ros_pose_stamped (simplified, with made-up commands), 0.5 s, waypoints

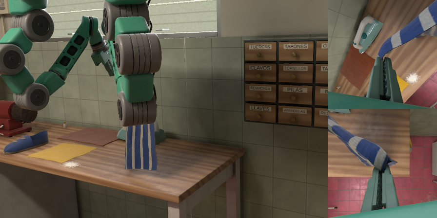R 236 -51 377, 45 1 -90, 32 -93 15, 4. L 362 215 378, 45 -2 -89, -85 -33 -41, 2. Base. Camera -844 -1056 579, 76 62 -20, 63 -78 -5
right_pose: {position: {x: 0.2361, y: -0.0508, z: 0.3773}, orientation: {x: 0.957, y: 0.178, z: 0.226, w: 0.037}}
right_gripper: {position: 0.0037}
left_pose: {position: {x: 0.3619, y: 0.2154, z: 0.3778}, orientation: {x: -0.793, y: 0.565, z: -0.193, w: 0.123}}
left_gripper: {position: 0.0019}
base: {forward: 0.0000, left: 0.0000, turn_left: 0.000}

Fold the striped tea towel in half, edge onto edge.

right_pose: {position: {x: 0.3174, y: -0.0879, z: 0.2873}, orientation: {x: 0.971, y: 0.174, z: 0.164, w: 0.030}}
right_gripper: {position: 0.0004}
left_pose: {position: {x: 0.4433, y: 0.1783, z: 0.2878}, orientation: {x: -0.808, y: 0.565, z: -0.137, w: 0.093}}
left_gripper: {position: 0.0000}
base: {forward: -0.0007, left: -0.0001, turn_left: -0.001}
